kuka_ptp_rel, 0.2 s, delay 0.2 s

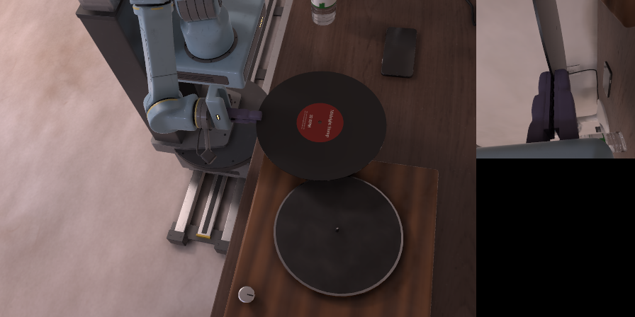R joints 74 28 -7 119 62 108 89, 331 -412 145, 100 6 0, 0 1 -100, 1. Torso joints 362. Camera 529 -875 896, -24 42 -87, 96 24 -15

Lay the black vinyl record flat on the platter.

PTP_REL {A1 -0.51, A2 4.32, A3 -0.34, A4 -8.89, A5 2.60, A6 -2.37, A7 5.79}
GRIP(0.0)
SET_torso({t1 0.9})
